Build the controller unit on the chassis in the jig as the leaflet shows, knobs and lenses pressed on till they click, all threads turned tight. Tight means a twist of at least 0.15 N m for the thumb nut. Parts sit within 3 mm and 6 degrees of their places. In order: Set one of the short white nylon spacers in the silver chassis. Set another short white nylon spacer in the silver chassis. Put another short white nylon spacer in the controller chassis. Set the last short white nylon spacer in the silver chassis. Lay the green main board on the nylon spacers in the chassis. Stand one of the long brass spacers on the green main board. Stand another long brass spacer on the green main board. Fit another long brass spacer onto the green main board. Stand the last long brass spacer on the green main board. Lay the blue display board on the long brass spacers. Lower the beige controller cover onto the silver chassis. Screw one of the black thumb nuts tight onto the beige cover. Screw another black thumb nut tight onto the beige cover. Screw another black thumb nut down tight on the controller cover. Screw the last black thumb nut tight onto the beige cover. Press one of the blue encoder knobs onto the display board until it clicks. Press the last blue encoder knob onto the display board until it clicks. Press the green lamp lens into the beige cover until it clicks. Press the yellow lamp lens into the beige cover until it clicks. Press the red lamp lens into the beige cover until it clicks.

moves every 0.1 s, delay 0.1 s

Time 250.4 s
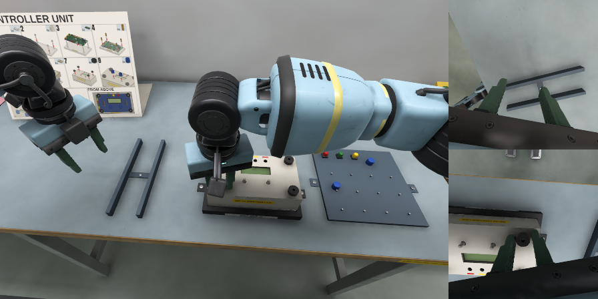C551 R498604310501600501405502468028e573546295 L427596325500600500555500583055e370532274 E504550

R500500500500446500500
R500500500500450500483
R500500500500470500500
R500500500500495500500
R500500500500522500500
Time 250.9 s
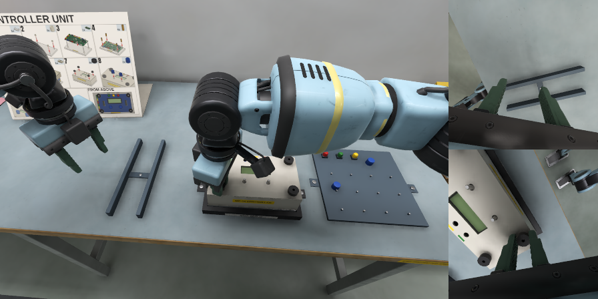C551 R498604310501600501463501407020e573546295 L427596325500600500555500583055e370532274 E504550

R500500500500543500500e500499500
R500500500500553500500
R500500500500554500500
R500500500501554500500e500500500
R500500500501554500500
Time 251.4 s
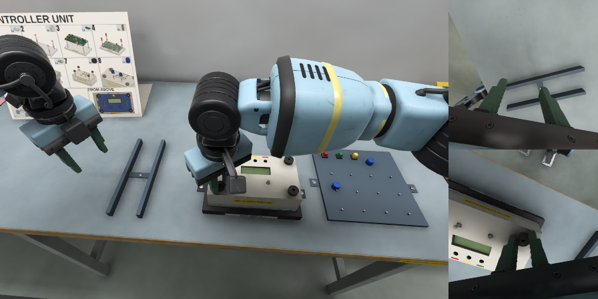C551 R498604310501600500406502466020e573546295 L427596325500600500555500583055e370532274 E504550

R500500500501554500500
R500500500501554500500e500501500
R500500500500553500500
R500500500500553500500
R500500500501554500500e500501500
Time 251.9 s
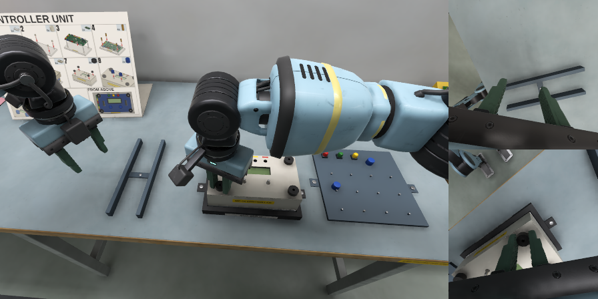C551 R498604310502600500422501563020e573548295 L427596325500600500555500583055e370532274 E504550

R500500500501554500500
R500500500501554500500
R500499500500553500500e500501500
R500499500501553500500
R500499500501554500500
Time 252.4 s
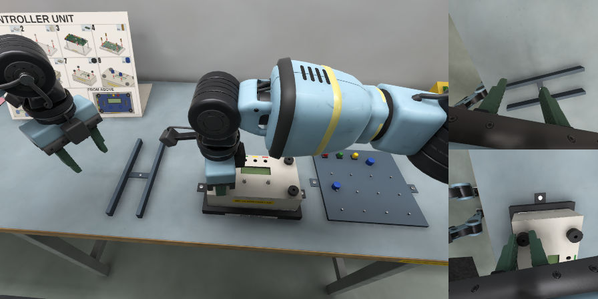C551 R498604310502600500513500599020e573549295 L427596325500600500555500583055e370532274 E504550

R500499500500554500500e500502500
R500499500501554500500
R500499500501554500500
R500499500500553500500e500501500
R500499500500554500500
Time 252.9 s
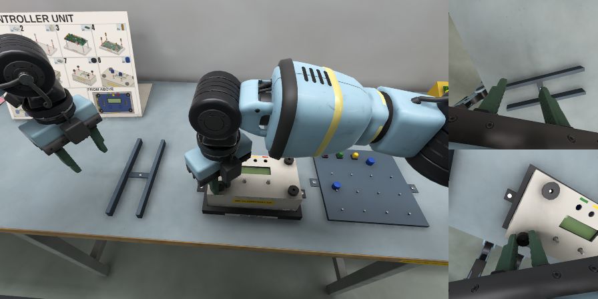C551 R498604310501600500587499549020e573550295 L427596325500600500555500583055e370532274 E504550

R500499500501554500500
R500499500501554500500
R500499500500553500500e499501500
R500499500501554500500
R500499500501554500500
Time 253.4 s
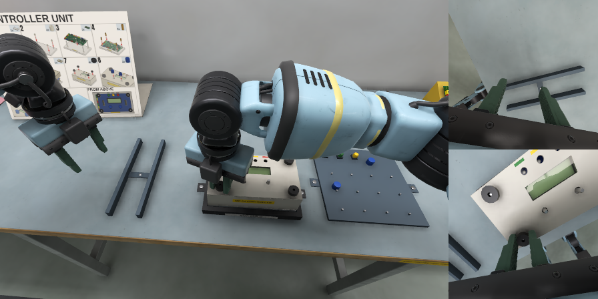C551 R498604310501600500587499451020e573552294 L427596325500600500555500583055e370532274 E504550

R500499500500553500500
R500499500501550500500e499501500
R500499500501531500500
R500499500500511500500
hold
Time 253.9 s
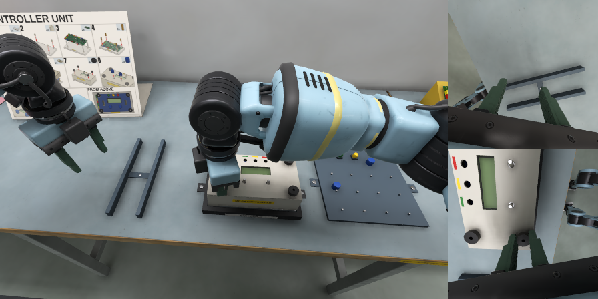C551 R498604310501600500518500402020e573553294 L427596325500600500555500583055e370532274 E504550

hold
R500499500500499500510
R500499500500495500509
R500499500500476500500
R500501500500456500500
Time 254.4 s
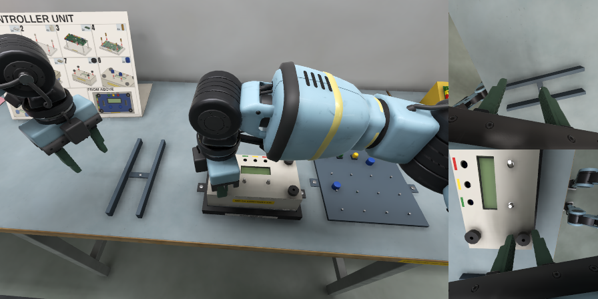C551 R498604310501600501525500403029e573553294 L427596325500600500555500583055e370532274 E504550

R500501500500448500500e501496500
R500500500500447500500
R500500500499446500500
R500500500499447499500e500495501
R500500500500447500500
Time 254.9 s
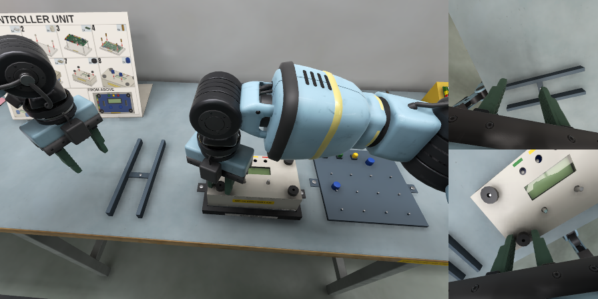C551 R498604310501600500597499478029e573551295 L427596325500600500556500583055e370532274 E504550

R500500500500446500500
R500500500500446500500e500495500
R500500500500447500500
R500500500499446500500
R500500500499446500500
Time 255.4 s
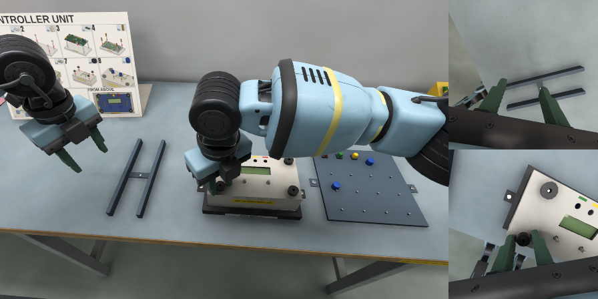C551 R498604310501600500577499564029e573550295 L427596325500600500555500583055e370532274 E504550

R500499500500447500500e498494501
R500500500500447500500
R500500500500446500500
R500500500500446500500
R500500500500447500500e500495500
